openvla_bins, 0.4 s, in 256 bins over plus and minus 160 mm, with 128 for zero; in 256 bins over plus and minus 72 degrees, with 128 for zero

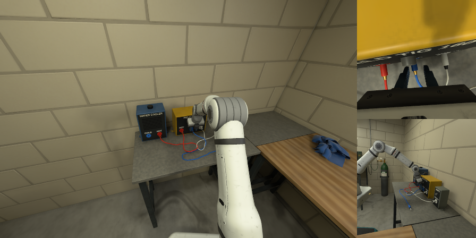R 113 77 908, -6 59 81, 99 -9 13, 34. Base. Camera 1488, 0 -84 -54

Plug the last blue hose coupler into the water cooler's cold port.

170 125 91 128 167 153 80 128 128 128
